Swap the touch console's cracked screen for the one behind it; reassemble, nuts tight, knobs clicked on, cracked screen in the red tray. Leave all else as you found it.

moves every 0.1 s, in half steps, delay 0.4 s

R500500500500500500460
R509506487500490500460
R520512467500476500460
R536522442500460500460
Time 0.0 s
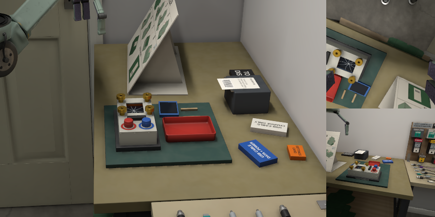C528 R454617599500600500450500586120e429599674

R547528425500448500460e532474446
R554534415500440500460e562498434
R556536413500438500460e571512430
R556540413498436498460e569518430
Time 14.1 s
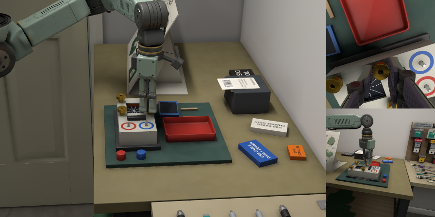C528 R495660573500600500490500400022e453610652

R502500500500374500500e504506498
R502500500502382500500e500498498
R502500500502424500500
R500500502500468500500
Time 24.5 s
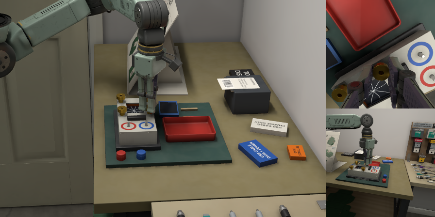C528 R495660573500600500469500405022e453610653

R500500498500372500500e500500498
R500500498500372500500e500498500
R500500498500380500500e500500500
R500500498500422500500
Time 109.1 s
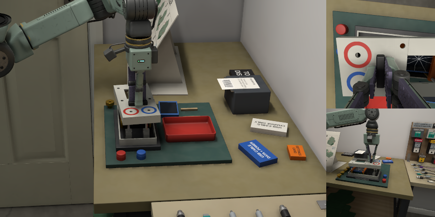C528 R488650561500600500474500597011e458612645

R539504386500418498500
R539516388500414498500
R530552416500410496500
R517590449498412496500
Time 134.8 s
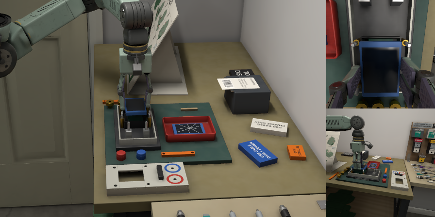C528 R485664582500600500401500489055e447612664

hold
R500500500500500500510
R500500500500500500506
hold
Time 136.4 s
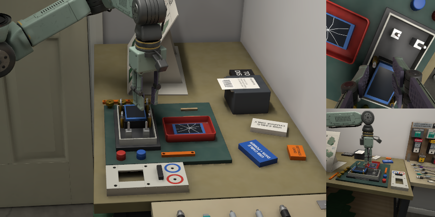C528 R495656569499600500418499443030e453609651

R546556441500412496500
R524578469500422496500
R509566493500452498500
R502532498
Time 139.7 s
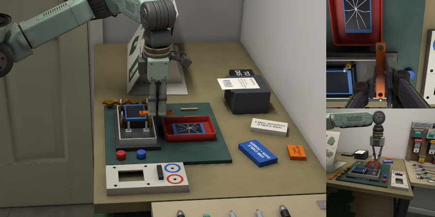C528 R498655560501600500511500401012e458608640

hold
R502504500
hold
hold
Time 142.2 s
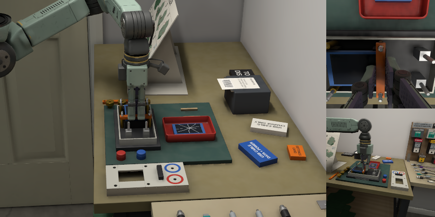C528 R486666572500600500512500401017e452611656

R481454553
R473472582e451500569
R466488598e443512582
R463498602
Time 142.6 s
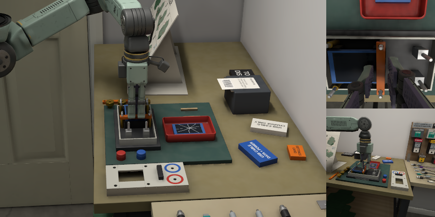C528 R486663572500600500512500401021e451610655

R463500602
R463500602
R463502606
R466516594500502500500
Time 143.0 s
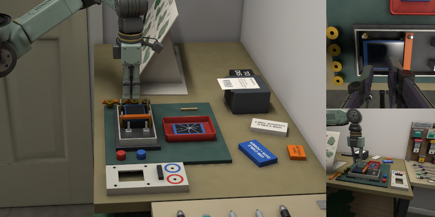C528 R481656586500600500512500401021e442609667

R470540584e434548556
R480564559
R490580527502500502500
R498570506
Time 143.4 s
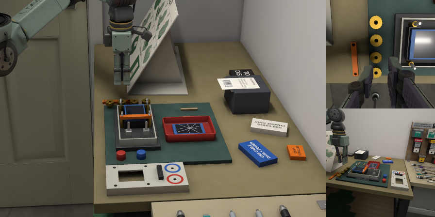C528 R472656610500600499512499401021e422614687

R500540498
R500514500
R500504500
hold
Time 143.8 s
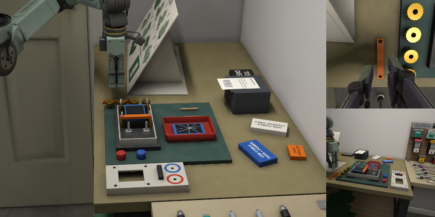C528 R469668620500600499511499401021e416622692

hold
hold
R500514498
R500526498
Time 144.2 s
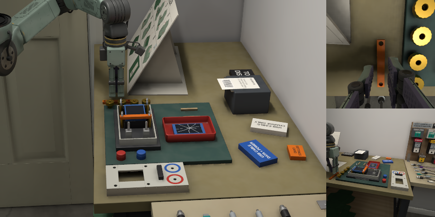C528 R469673620500600500511500401021e417624693

R500530500
R500526500500500500479
R500518500
R500508500
hold
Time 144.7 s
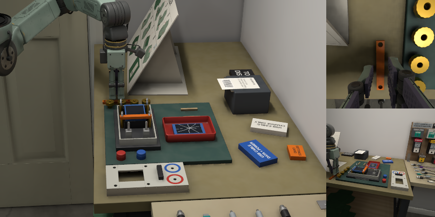C528 R469676620500600500511500401021e417625693

hold
hold
hold
hold
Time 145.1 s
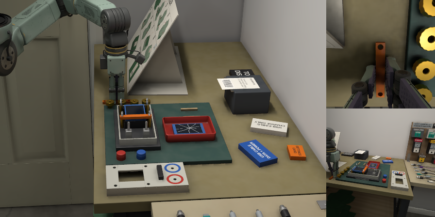C528 R469680620500600500511500401013e417627693

R500478500
R500450500
R500416500
R502400494e507456484
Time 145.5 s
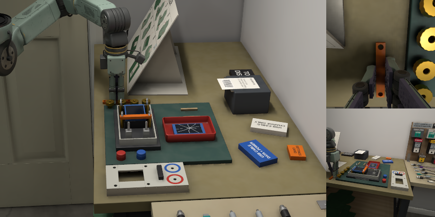C528 R469680620500600500511500401012e417627693

R518404465
R534428432
R548464407
R553488393
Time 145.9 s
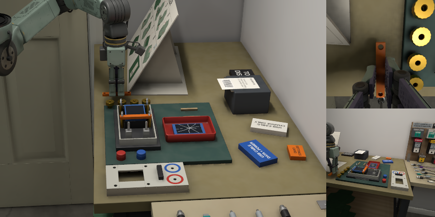C528 R469670620500600500511500401012e416622692

R551508397
R544520415
R527520448
R511516481
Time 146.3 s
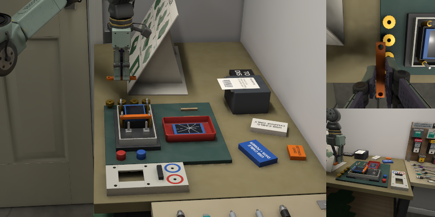C528 R476655605499600500511500401012e432611678

hold
R500506502
R500502500
hold
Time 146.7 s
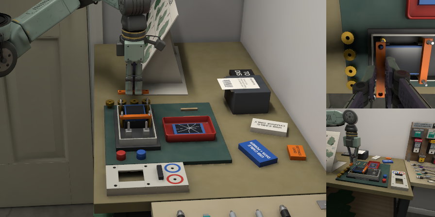C528 R483658591500600501511501401012e441609669

R500500500
R500508500
R500514500
R500516500e504514504
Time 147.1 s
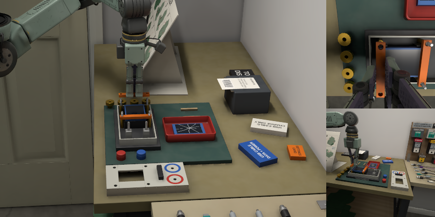C528 R484659591500600500511500401012e441610670

R498514500
R498508500
hold
hold
R500508500
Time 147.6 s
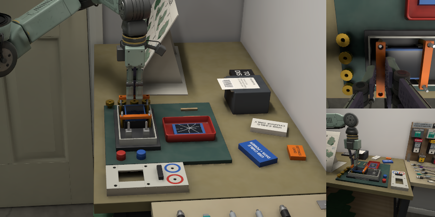C528 R484661591500600500511500401012e442612670

R500516500
R500520500
R500518500
R500512500
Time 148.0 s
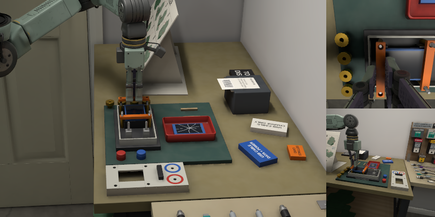C528 R483662591500600500511500401012e442612670

hold
hold
R500500500500500500510
R500500500500500500509
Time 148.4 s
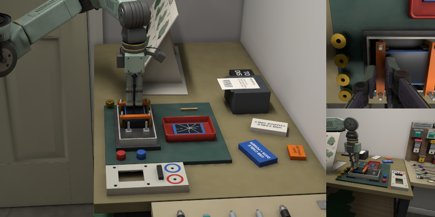C528 R483666591500600500511500401012e442614671

hold
hold
R500496500
R500470500500502500500
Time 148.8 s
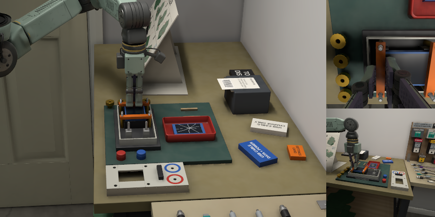C528 R483666591500600500511500401016e442614671

R503446492500508500503
R511446457500530500500
R521464417500554500500
R529484392500564500500
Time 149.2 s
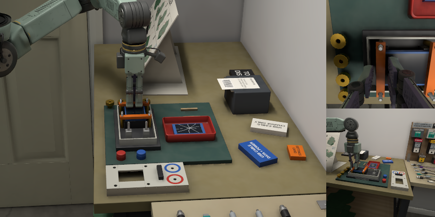C528 R483666591500600500511500401021e442614671

R531496386500562500500
R529500386500560500500
R529500386500560498500
R530502382498560498500
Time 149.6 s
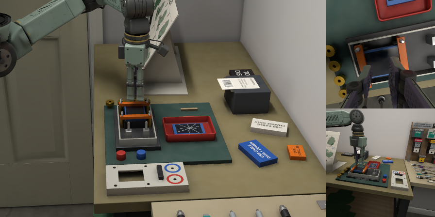C528 R486656580500600500485500401024e447611663

R532502382498560498500
R532502382498560500500
R531502386500560498500
R532506384498562498500
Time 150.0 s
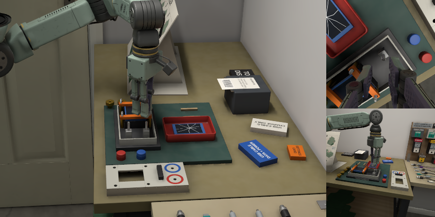C528 R492655556500600500445500416024e459612641

R529516390498564498500
R523546419498564498500
R515570455498558498500
R509560485498536498500
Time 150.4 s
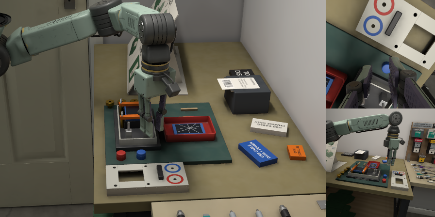C528 R499656532499600501415500447024e465615616

R502530496
R500508500
hold
hold
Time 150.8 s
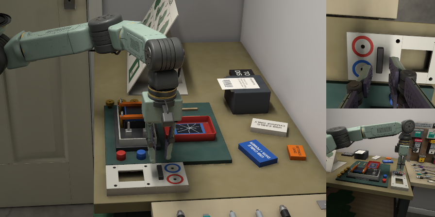C528 R503666518499600500401499488024e466622598

hold
R500514500
R500528500
R500534502
R500528502500500500476
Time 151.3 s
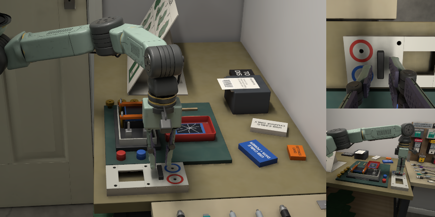C528 R503667518500600500401500488024e466623599

R500516500
R500508500
R500502500
hold
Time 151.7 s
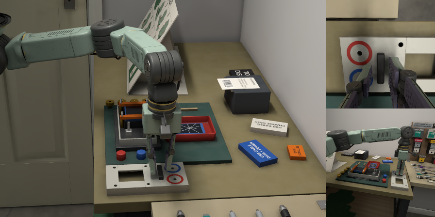C528 R503672518500600500401500488024e467625600

hold
R500482500
R500462500
R500444498
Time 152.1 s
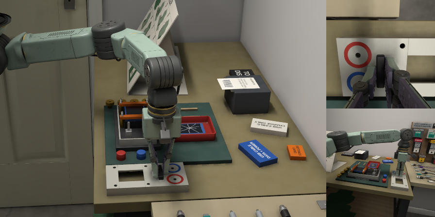C528 R503674518500600500401500488012e467626600

R500436500500506500500
R498416506500536500500
R493402520500568500500
R481420553500588500500e497474544
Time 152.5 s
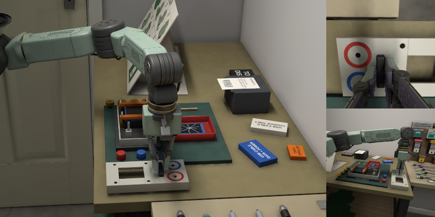C528 R503671518500600500401500488011e467624600

R470456592502594500500e506494593
R462486616502594500500e506500625
R460496620500590502500e493490632
R458500620502588504500e486498627
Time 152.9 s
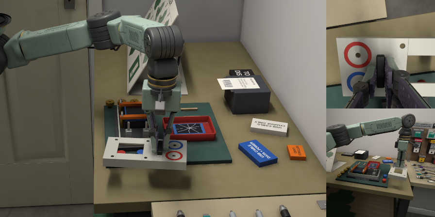C528 R502654519500600499401500512011e465617598

R458504622502588502500e476498623
R463514608502584502500e473504610
R468522592502578502500e470502594
R478524555502552504500e478498557
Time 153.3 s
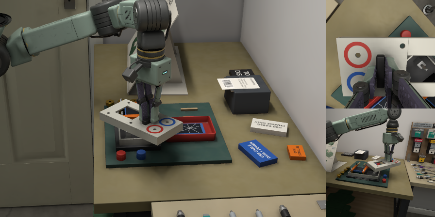C528 R495648540501600499428501570011e465615621

R491518521e486490525
R498510502e494488504
R500504500500500500500e498496502
hold
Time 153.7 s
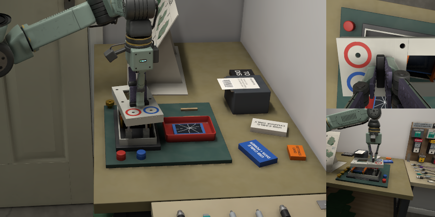C528 R488650561501600500479501598011e459615644

hold
R500516498
R502530498
R502532500
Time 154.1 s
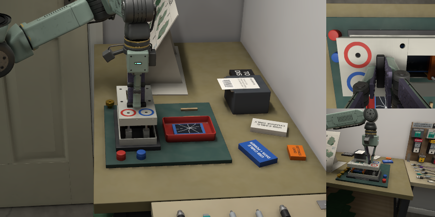C528 R486653564500600500489500599011e457614647

R500524500
R498518500
R500514500
hold
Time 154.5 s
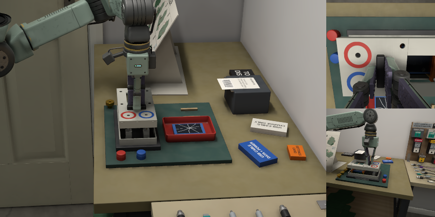C528 R487656564500600500489500599011e458615647

hold
R500500500
hold
R500502500
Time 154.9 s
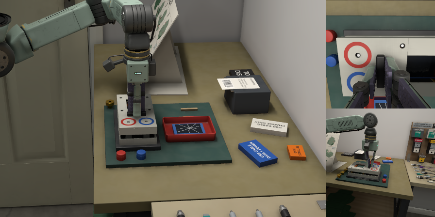C528 R487660564500600500489500599011e458617648

R500510500
R500518500
R500514500
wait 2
R500502500500500500511
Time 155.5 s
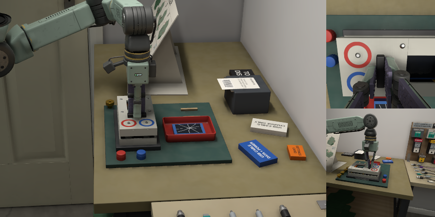C528 R487662564500600500489500599011e459618648

hold
hold
hold
hold
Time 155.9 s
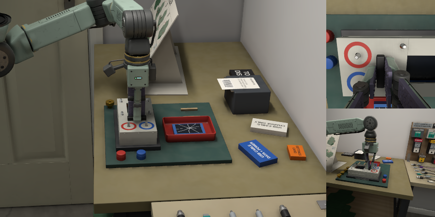C528 R487663564500600500489500599012e459619648

hold
R500484502500490500500
R500458504500476500500
R495448518500446500511
R488460537500410500500
